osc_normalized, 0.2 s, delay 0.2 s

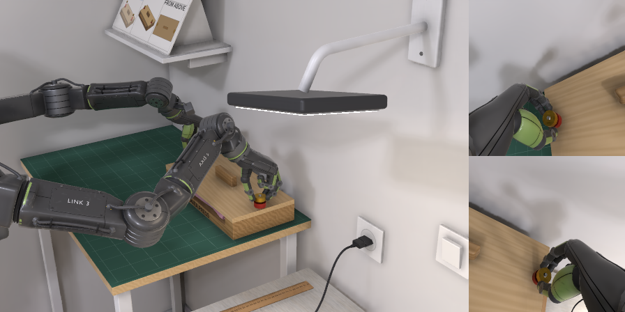R 674 -208 92, 0 1 -100, 98 -20 0, 21, tips 13 29 124, 24 64 125, 6 65 125, -10 40 61, -21 40 55. L 673 126 90, -1 0 -100, -97 -23 1, 30, tips 14 -24 124, 23 -69 125, 5 -69 125, -10 -40 60, -22 -40 54. Base. Camera -64 -1379 805, 46 79 -40, 86 -51 -3

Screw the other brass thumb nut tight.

[0.002, 0.002, -0.003, -0.003, 0.002, -0.428, 0.88, -0.001, -0.015, 0.007, -0.003, 0.009, 0.006, 0.002, 0.011, 0.006, 0.001, 0.005, -0.010, -0.002, 0.005, -0.008, 0.007, -0.002, 0.001, 0.005, -0.006, 0.431, 0.52, 0.006, -0.034, 0.000, 0.006, 0.025, 0.000, 0.001, 0.027, 0.000, 0.000, 0.000, 0.035, 0.003, 0.001, 0.013, 0.000, 0.000, 0.000]
